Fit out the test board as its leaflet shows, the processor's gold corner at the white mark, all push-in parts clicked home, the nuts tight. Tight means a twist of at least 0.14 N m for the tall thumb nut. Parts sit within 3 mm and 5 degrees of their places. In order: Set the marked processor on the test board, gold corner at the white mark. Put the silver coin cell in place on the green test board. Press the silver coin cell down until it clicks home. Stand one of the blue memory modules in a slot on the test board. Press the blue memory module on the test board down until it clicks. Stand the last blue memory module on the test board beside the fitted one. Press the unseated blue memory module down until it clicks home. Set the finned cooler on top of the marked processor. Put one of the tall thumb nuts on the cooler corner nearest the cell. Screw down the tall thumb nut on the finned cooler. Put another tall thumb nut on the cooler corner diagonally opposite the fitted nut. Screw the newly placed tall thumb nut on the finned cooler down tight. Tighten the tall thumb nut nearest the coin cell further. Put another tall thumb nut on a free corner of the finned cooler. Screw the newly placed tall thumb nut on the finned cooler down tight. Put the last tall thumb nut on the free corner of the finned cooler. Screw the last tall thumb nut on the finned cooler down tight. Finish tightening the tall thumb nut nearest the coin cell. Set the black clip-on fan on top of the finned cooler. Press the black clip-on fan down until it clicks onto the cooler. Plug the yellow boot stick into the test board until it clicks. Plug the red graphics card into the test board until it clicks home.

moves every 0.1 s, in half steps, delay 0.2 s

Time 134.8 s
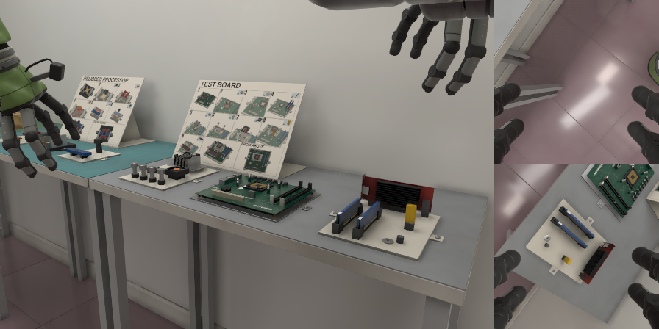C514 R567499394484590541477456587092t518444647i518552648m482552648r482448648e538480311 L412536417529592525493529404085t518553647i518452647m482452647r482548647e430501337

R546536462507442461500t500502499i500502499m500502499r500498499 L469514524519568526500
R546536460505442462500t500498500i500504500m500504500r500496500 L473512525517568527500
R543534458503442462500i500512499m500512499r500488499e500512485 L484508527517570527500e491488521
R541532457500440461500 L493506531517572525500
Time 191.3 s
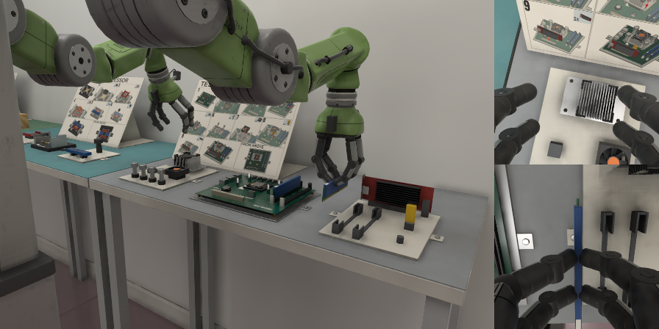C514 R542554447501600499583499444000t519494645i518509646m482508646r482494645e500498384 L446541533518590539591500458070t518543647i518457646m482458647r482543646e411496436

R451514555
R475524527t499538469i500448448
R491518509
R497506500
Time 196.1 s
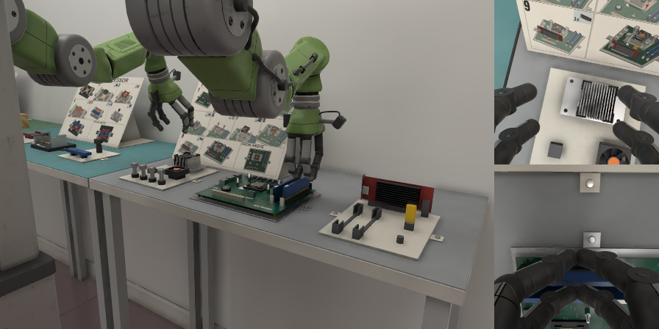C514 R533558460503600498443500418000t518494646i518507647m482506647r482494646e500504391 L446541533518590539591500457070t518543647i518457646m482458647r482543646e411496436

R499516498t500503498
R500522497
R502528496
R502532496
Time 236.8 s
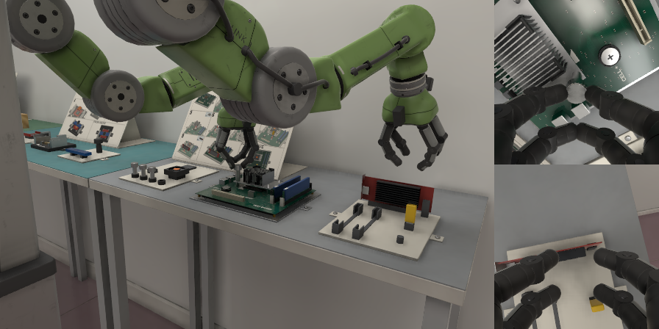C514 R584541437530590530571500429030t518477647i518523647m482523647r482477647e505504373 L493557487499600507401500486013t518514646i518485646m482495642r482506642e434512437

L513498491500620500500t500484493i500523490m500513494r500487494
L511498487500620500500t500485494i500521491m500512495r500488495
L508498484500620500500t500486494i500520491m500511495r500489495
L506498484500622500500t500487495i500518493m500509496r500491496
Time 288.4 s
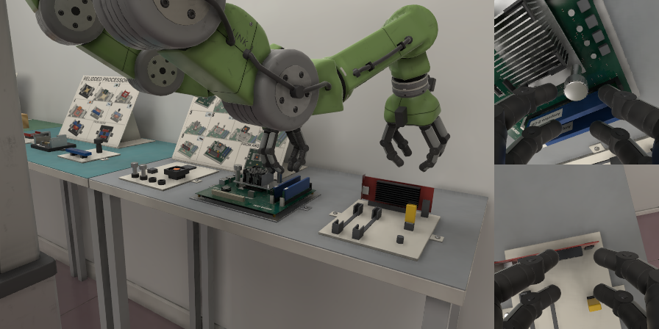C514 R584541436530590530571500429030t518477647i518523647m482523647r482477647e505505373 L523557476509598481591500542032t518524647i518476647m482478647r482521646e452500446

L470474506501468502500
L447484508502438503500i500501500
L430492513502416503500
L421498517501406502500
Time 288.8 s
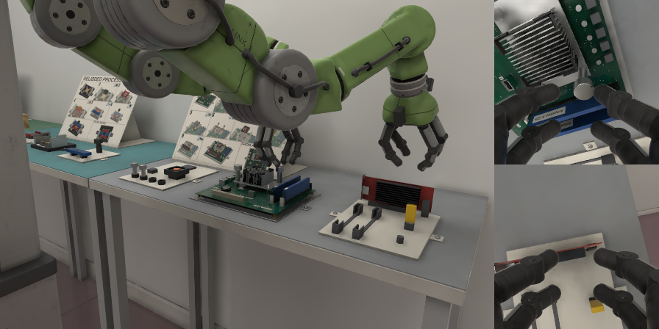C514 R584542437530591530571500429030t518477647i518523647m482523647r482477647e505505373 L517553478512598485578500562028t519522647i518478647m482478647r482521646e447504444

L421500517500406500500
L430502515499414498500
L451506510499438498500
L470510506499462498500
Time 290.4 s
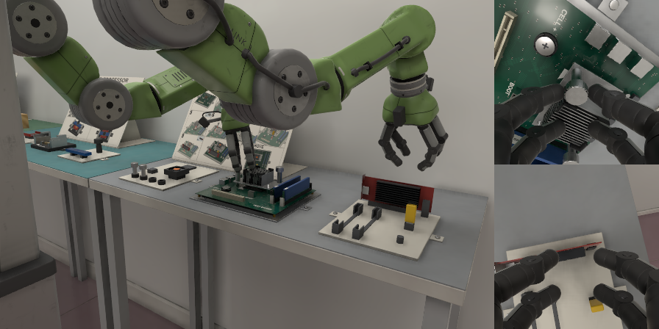C514 R584541437530590530571500429030t518477647i518523647m482523647r482477647e505505373 L499557483521598499506500600018t519516647i518482647m482484647r482518646e428516435

L498500497m500506499r500495500
Li500500499m500506500r500495500
Lm500505500r500494500
Lm500505500r500495500
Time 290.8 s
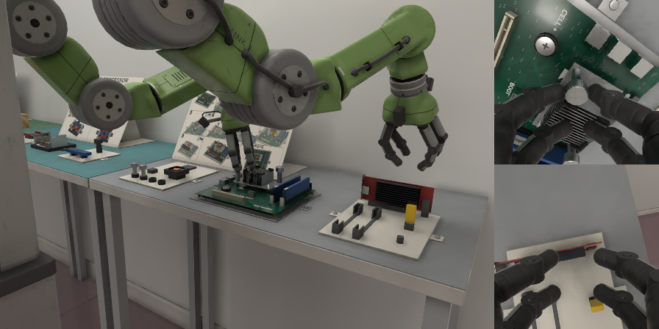C514 R584541437530590530571500429030t518477647i518523647m482523647r482477647e505505373 L499557483521598499506500600018t519516648i518483647m482491647r482513647e428516435

Lm500504500r500495500
Lt500497499i500501500m500501500r500498500
Lt500480491i500525489m500523486r500476487
Lt500466479i500544470m500542465r500458466
L499498498500504500500t500457468i500553453m500550447r500450448
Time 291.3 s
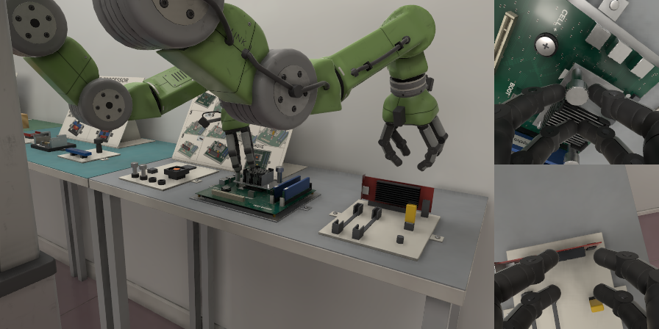C514 R584541437530590530571500429030t518477647i518523647m482523647r482477647e505505373 L499558483521598499506500600017t519516647i518483647m482494647r482508647e428516435

L498498494500530500500i500552454m500549449r500451450
L499496491500558500500t499459470i500552455m500548450r500452451
L498496487500570500500
L496496488500572500500
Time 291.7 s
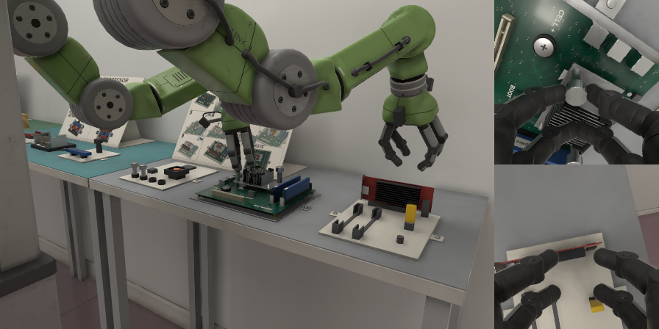C514 R584541437530591530571500429030t518477647i518523647m482523647r482477647e505505373 L499558482520598496520500598012t520513646i518485645m482497645r482505645e429515436

L496496488500574500500
L494496487500574500500
L492496489500574500500
L491496491500568500500
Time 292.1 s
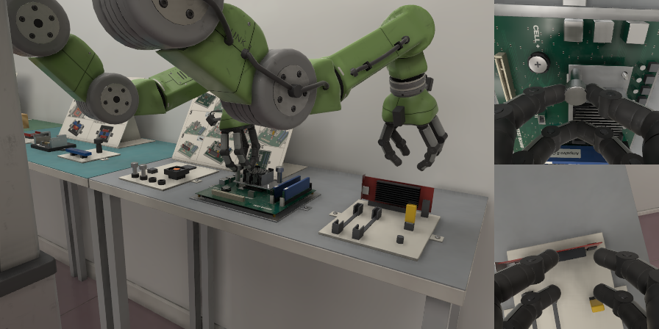C514 R584541437530590530571500429030t518477647i518523647m482523647r482477647e505505373 L498558480515598486568500574012t520513646i518485646m482497645r482505645e432512439

L494496492500544500500
hold
hold
hold
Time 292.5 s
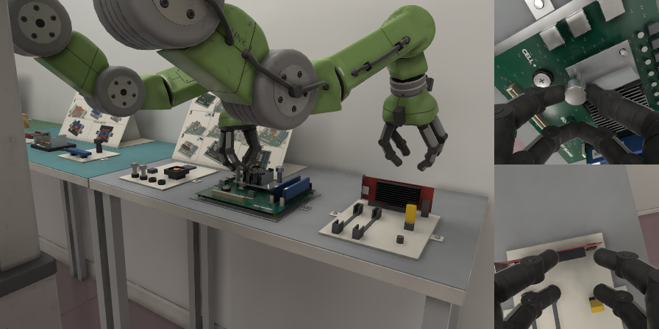C514 R584541437530591530571500429030t518477647i518523647m482523647r482477647e505505373 L497558479509598481591500542012t520513646i518485646m482497645r482505645e433510440

L497496500500498500500t499477488i500533482m500530479r500470480
L497496500500494500500t501500500i500501500m500501500r500499500
L498496501500480500500t500501500i500499500m500499500r500501500
L500498503500462500500t500501500i500499500m500499500r500501500
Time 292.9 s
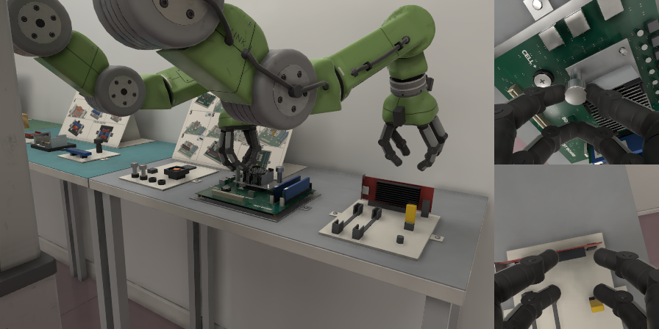C514 R584541437530590530571500429030t518477647i518523647m482523647r482477647e505505373 L497558479509598481590500544013t520514646i518484646m482496645r482506646e433510440

L503500508500428500500t499501499i500499499m500499499r500501499
L505500511500398500500t500501499i500498499m500499499r500501499
L504498509500388500500t499506500i500494500m500490500r500510500
L501498509500394500500t499507501i500493501m500487501r500511501
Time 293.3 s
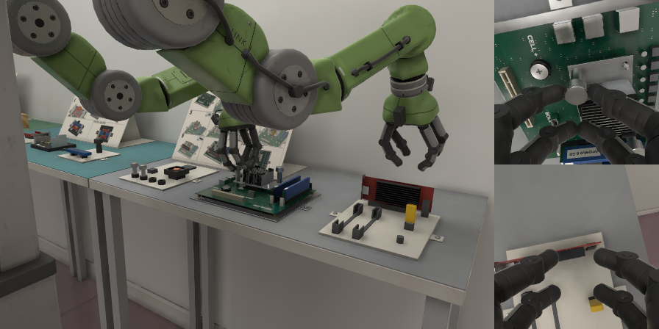C514 R584541437530590530571500429030t518477647i518523647m482523647r482477647e505505373 L498558481517598488558500582019t520516646i518482646m482494645r482509645e431513438

L500500507500428500500t499504501i500496501m500488501
L500500503500466500500t499498500i500502500m500502501r500498501
L500498500500488500500t500495500i500505500m500503500r500496500
Lt500495500i500505500m500504500
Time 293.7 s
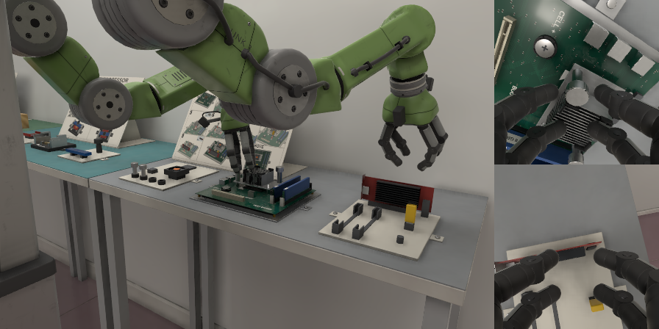C514 R584541437530590530571500429030t518477647i518523647m482523647r482477647e505505373 L499558482521598498507500600029t519522647i518477647m482483646r482518646e428516435

Lt500496500i500505500m500505500r500495500
Lt500495500i500505500r500495500
Lt500498500i500505500m500504500
Lt500501500i500502500m500505500r500495500
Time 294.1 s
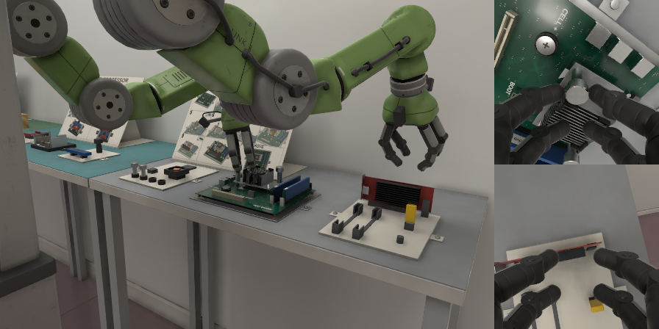C514 R584541437530591530571500429030t518477647i518523647m482523647r482477647e505505373 L499558483521598499506500600018t519516647i518483647m482489646r482512647e429516435

Li500500499m500505500r500495500
Lr500495500
Lt500491497i500512496m500510495r500490495
Lt500474487i500535481m500532478r500468478
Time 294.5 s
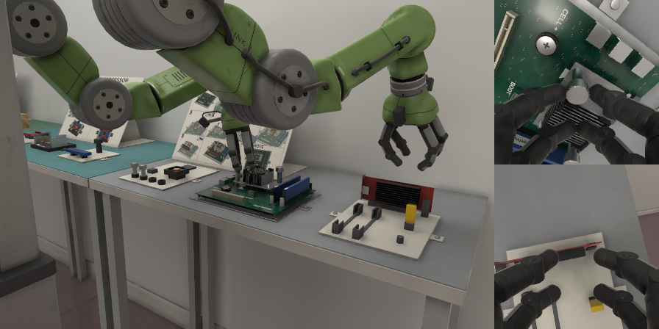C514 R584541437530590530571500429030t518477647i518523647m482523647r482477647e505505373 L499557482521598499506500600018t519518647i518483647m482493647r482508647e428516435

Lt500461475i500550461m500546457r500454457
L497498500500504500500t500459470i500553453m500548450r500452450
L497498495500530500500m500548452r500452452
L499498491502558499500r500453453
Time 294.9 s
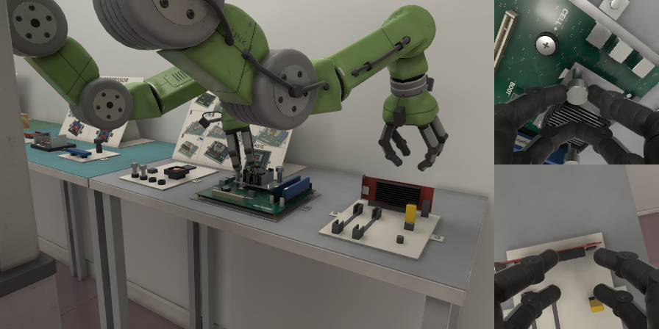C514 R584541437530591530571500429030t518477647i518523647m482523647r482477647e505505373 L499558482521598498507500600012t519514646i518486645m482496644r482504644e429516435

L497498490502570499500t499461472
L496498488500572500500
L495498489500574500500
L492498489500574500500
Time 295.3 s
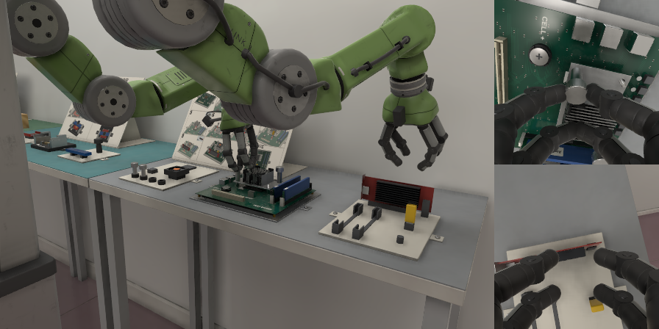C514 R584541437530590530571500429030t518477647i518523647m482523647r482477647e505505373 L498558481518598489551500586012t520513645i518485645m482496644r482504644e430514437

L490498490500574500500
L491498491500568500500
L493496493500544500500
L497496495502518499500
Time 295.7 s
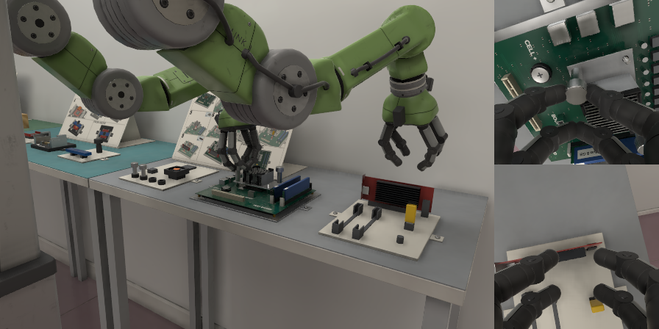C514 R584541437530591530571500429030t518477647i518523647m482523647r482477647e505505373 L497558479510598481587500549012t520513645i518485645m482496644r482504644e433511440

hold
hold
L499498498500500500500t499469481i501545468m500540467r500460467
L498498501500496500500t500489495i500518493m500516492r500484492
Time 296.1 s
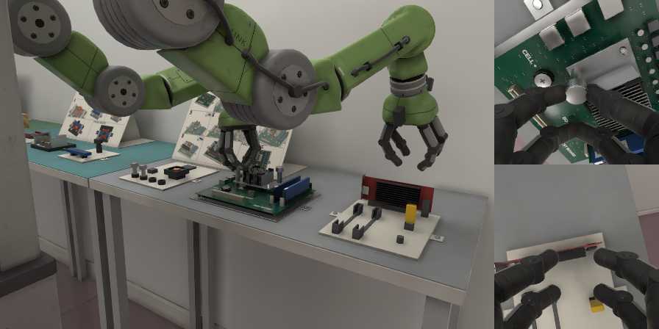C514 R584541437530590530571500429030t518477647i518523647m482523647r482477647e505505373 L496558479509598481590500543012t520513645i518485645m482496644r482504644e433510440

L500496503500482500500t500501500i500500501m500500501r500500501
L501498504500462500500t500501500i500499500m500499500r500501500
L503498508502428499500t499501499i500499499m500499499r500501499
L504500509502400499500t500501500i500499499m500499499r500501499
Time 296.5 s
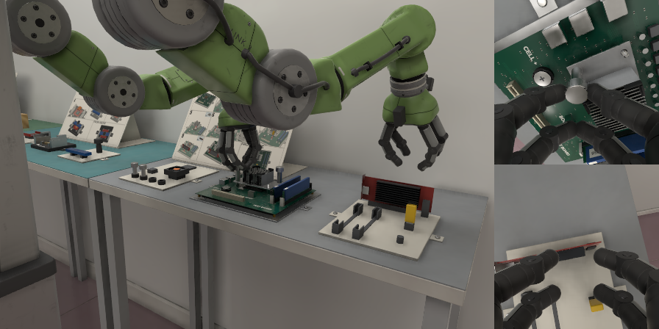C514 R584541437530590530571500429030t518477647i518523647m482523647r482477647e505505373 L497557479511598482586500551016t520515646i518484647m482494646r482506646e433510440

L504500509500388500500t500505500i500496500m500494500r500506500
L503500510500392500500t499507501i500495500m500489501r500511501
L500500507500428500500m500489501r500511501
L500498503500466500500t499499501i500502500m500501501r500499501
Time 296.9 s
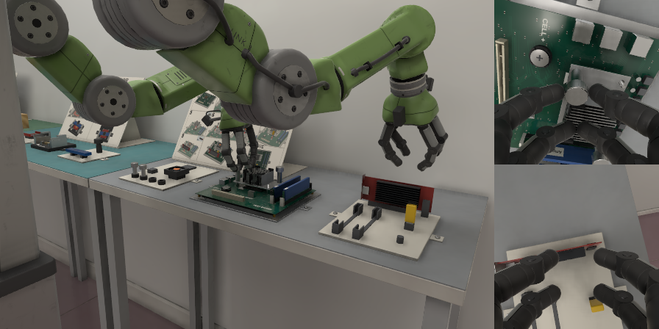C514 R584541437530591530571500429030t518477647i518523647m482523647r482477647e505505373 L498558482520598494530500595022t520519646i518481646m482490645r482510645e430515437

L500498500500488500500m500503501r500497501
Lt500496500
Lt500495500i500504500m500505500r500495500
Lt500495500i500504500m500505500r500494500
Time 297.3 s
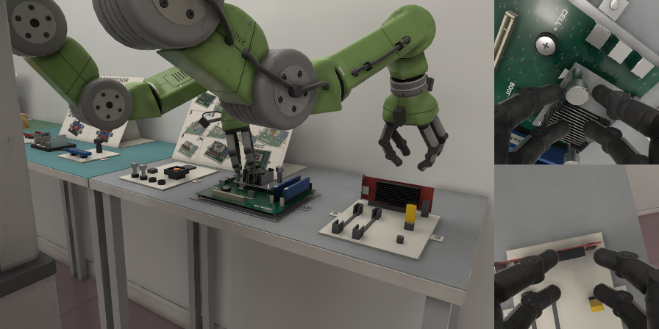C514 R584541437530590530571500429030t518477647i518523647m482523647r482477647e505505373 L499558483521598499505500600022t519519647i518481646m482487647r482513647e428516435

Lm500505500
Lt499500500i500499500m500505500r500494500
Lt500492497i500511496m500511495r500489495
Lt500475487i500534481m500532478r500468478
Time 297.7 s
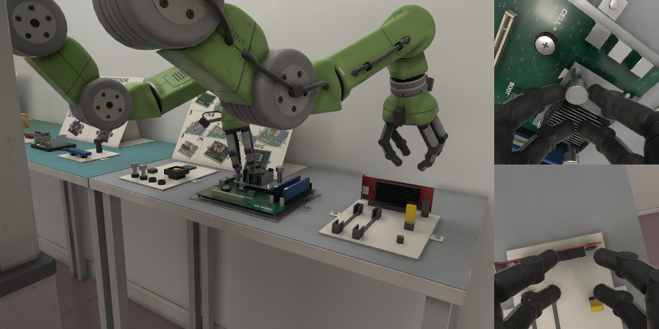C514 R584541437530590530571500429030t518477647i518523647m482523647r482477647e505505373 L499557483521598499505500600017t518516647i518483647m482492647r482508647e428516435

Lt500462475i500550462m500546457r500454457
L496498498499504498500t500459470i500552454m500548450r500452450
L498498494500530500500i500552455m500548452
L499498491500558500500r500453452
L496496488500570500500t500461472
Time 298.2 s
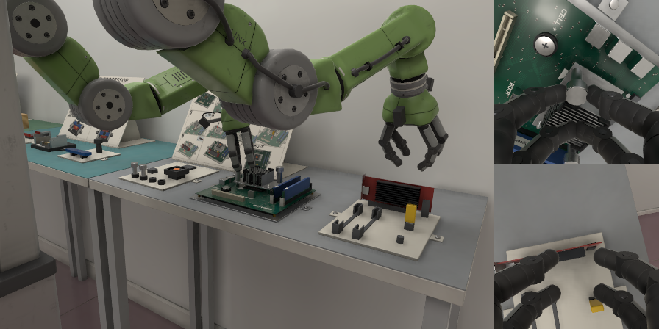C514 R584541437530591530571500429030t518477647i518523647m482523647r482477647e505505373 L499558483521598498509500600012t518513645i518485645m482496644r482504644e429516435

L494498487500572500500
L492498489500574500500
L489498491500574500500
L484498494503574500500
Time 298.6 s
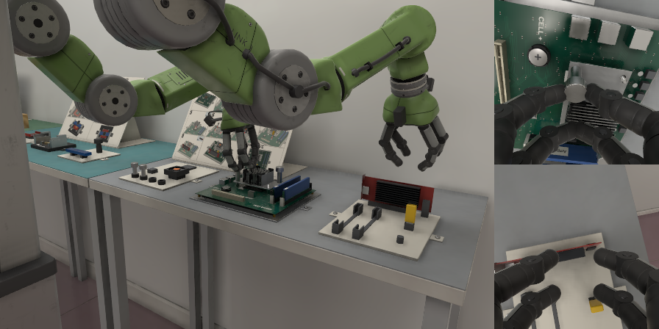C514 R584542437530591530571500429030t518477647i518523647m482523647r482477647e505505373 L499558480518598488556500583010t520512645i518486645m482496644r482504644e431513438

L481496501503570500500
L483498504500546500500
Lt496465474
hold
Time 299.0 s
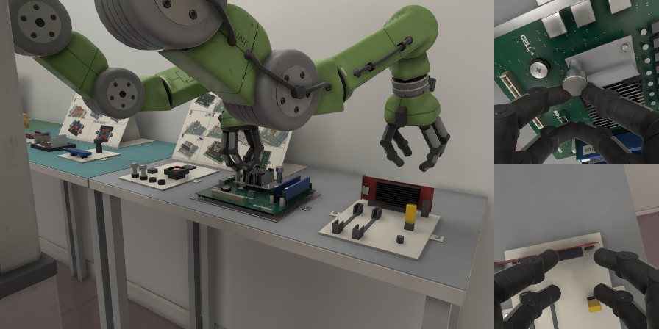C514 R584542436530590530571500429030t518477647i518523647m482523647r482477647e505505373 L498557477510598481589500546005t523510643i518488645m482496644r482504644e433510440

hold
Lt496471481i501541469m500540467r500460467
Lt498490496i500516493m500516492r500484492
Lt500501500i500499500m500500501r500500501
Lt500501500m500499500r500501500
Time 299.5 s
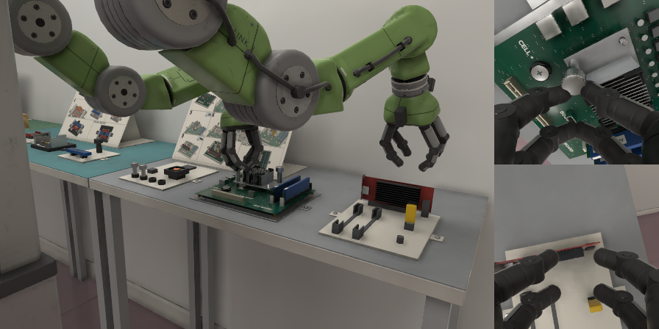C514 R584542437530591530571500429030t518477647i518523647m482523647r482477647e505505373 L498557477510598480590499543006t523510643i518488645m482495644r482504645e433510440

Lt500501499i500499499m500499499r500501499
Lt500499499i500500499m500499499r500501499
Lt499503499i500497499m500494499r500506499
Lt498507501i500494500m500488501r500513501
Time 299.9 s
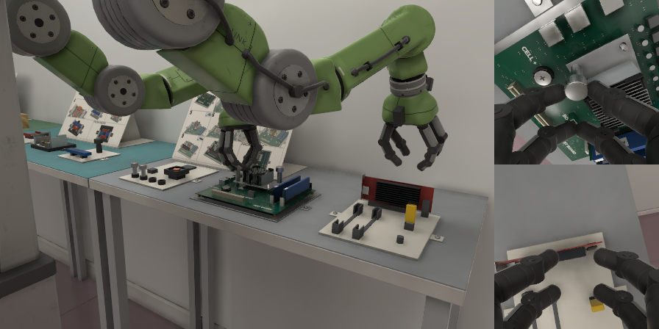C514 R583541437530590530571500429030t518477647i518523647m482523647r482477647e505505373 L496558478509598481591500542016t523515645i518483646m482493645r482507645e433510440

Lt497509501i500493500m500488501
Lt497506502i500496501m500491502r500509502
L497496500t498501501i500500501m500495501r500505501
L497482500t499498501
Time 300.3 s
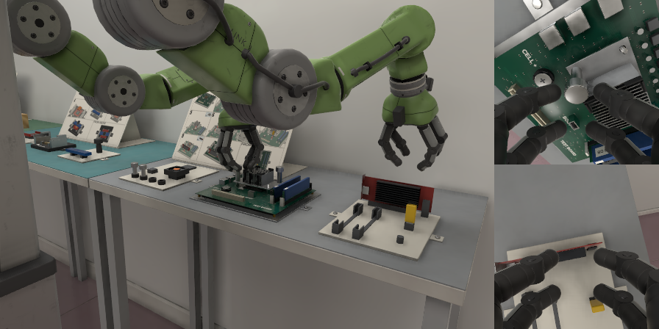C514 R584541437530590530571500429030t518477647i518523647m482523647r482477647e505505373 L497558478509598481591500542030t520524646i518477646m482481646r482519646e433510440

L493466500t499499500i500501500m500498500r500503500
L471458508500494500500m500498500r500502500
L444462518500488500500i500499500
L415476529497480500500
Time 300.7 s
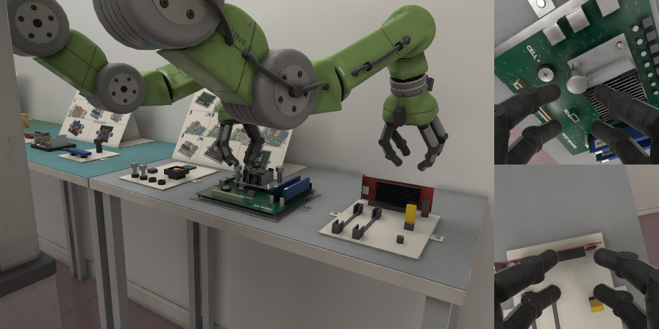C514 R584541437530591530571500429030t518477647i518523647m482523647r482477647e505505373 L494552479510598481590500544028t518522646i518478647m482478647r482522647e433509440

Re501502502 L392490535497476500500e443492489
L383498539497474500500
L383500539497474500500
L385502538497474500500
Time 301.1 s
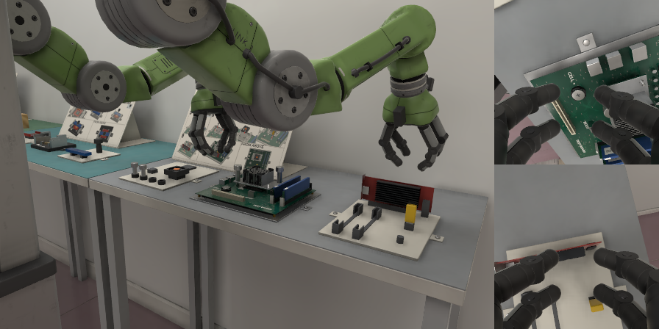C514 R584541437530590530571500429030t518477647i518523647m482523647r482477647e505505373 L474548486514597482581499558029t518523646i518478647m482477647r482523647e421508438

L385502538497474500500
L385502538498474501500
L386504539498474501500
L398516533498476501500
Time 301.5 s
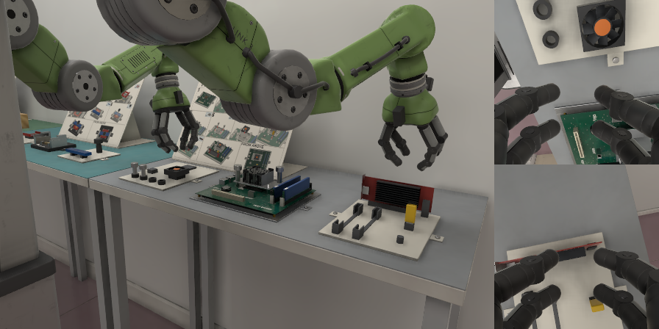C514 R584541437530590530571500429030t518477647i518523647m482523647r482477647e505505373 L449549495519597483569499573029t518523646i518477647m482477647r482523647e412508435

L418530526500480500500
L450538516500490500500
L480536507
L496522501
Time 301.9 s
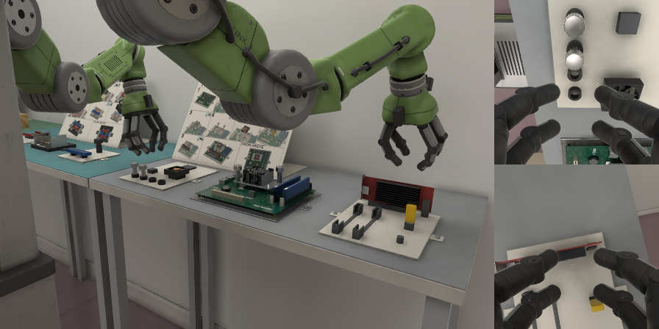C514 R583541437530590530571500429030t518477647i518523647m482523647r482477647e505505373 L432554501522596485558500582029t518523646i518477647m482477647r482523647e407510436

hold
hold
hold
hold
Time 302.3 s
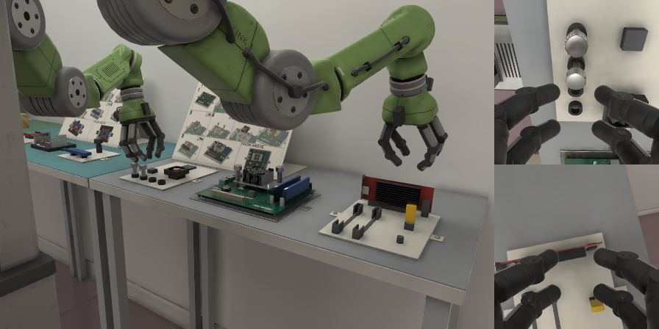C514 R584541437530590530571500429030t518477647i518523647m482523647r482477647e505505373 L432557501521597485558500582029t518523646i518477647m482477647r482523647e407511435

hold
L499510498500498500500
L500522497
L500526497
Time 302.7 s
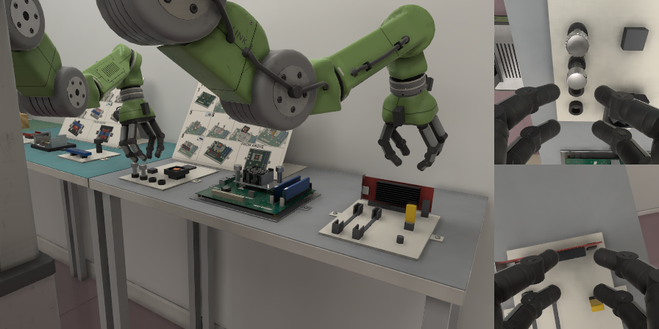C514 R583541437530590530571500429030t518477647i518523647m482523647r482477647e505505373 L432558501521597485557500582029t518523646i518477647m482477647r482523647e407511435

L499520498
L499512498
hold
hold
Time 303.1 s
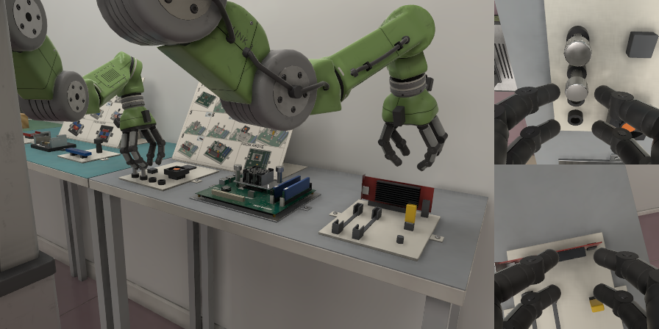C514 R584541437530590530571500429030t518477647i518523647m482523647r482477647e505505373 L432562501521597485557500582029t518523646i518477647m482477647r482523647e407513435

Lt500498500i500503500m500503500r500497500
Lt500496500i500505500m500505500r500495500
Li500505500r500495500
Lt500496500i500505500m500505500r500495500
Lt500496500i500505500m500505500r500495500
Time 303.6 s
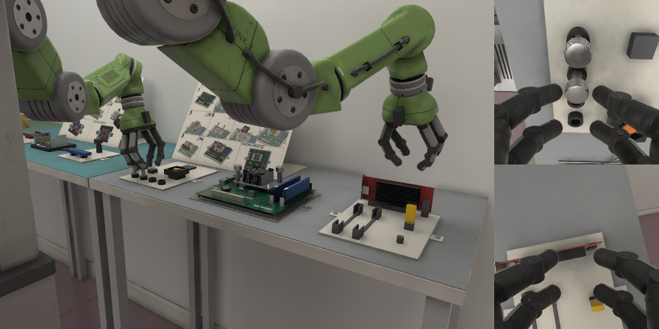C514 R584541437530590530571500429030t518477647i518523647m482523647r482477647e505505373 L432563501521597485557500582022t518519646i518481647m482481647r482519647e407513435

L499498498t500496500i500505500m500505500r500495500
Lt500501500i500501500m500505500r500494500
Lm500505500r500494500
Lm500505500r500494500
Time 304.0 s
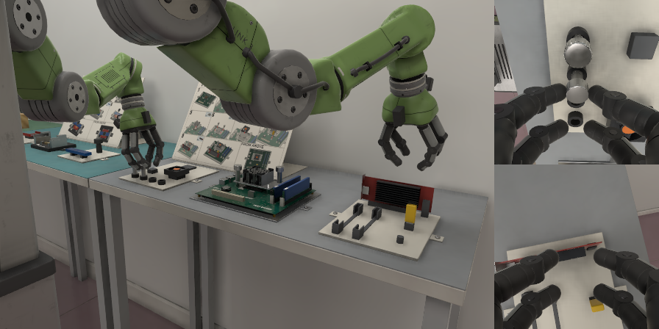C514 R584541437530590530571500429030t518477647i518523647m482523647r482477647e505505373 L432562501521597485557500582017t518517647i518484647m482486647r482513647e407513435

Lm500505500r500494500
Lm500505500r500494500
Lm500505500
Lt500494498i500510496m500508496r500492495
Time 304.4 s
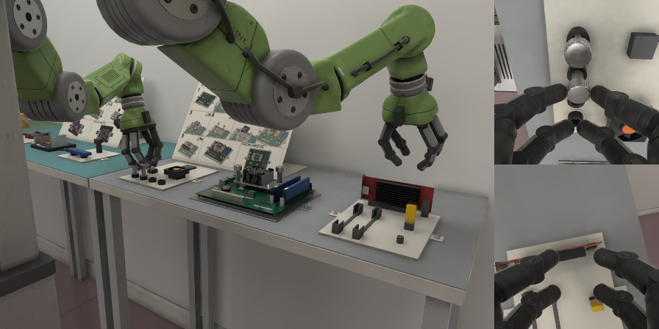C514 R584541437530590530571500429030t518477647i518523647m482523647r482477647e505505373 L432562501521597485557500582019t518519646i518484647m482492647r482507647e407513435

Lt500488496i500519492m500516491r500483490
Lt500483493i500525488m500523486r500477485
Lr500478487
Lt500483493r500477487
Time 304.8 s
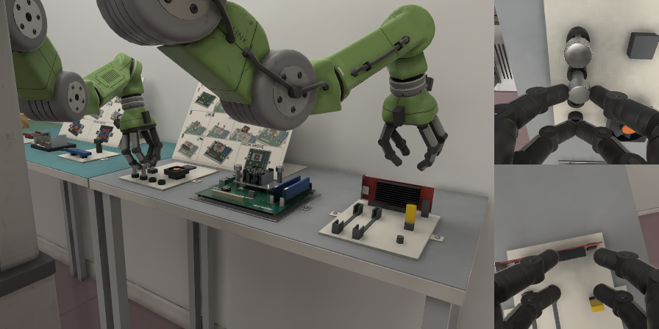C514 R584541437530590530571500429030t518477647i518523647m482523647r482477647e505505373 L432563501521597485557500582015t518517646i518487646m482494646r482505646e407513435

hold
hold
L499480498
L502460499500498500500
L512440496500488500500
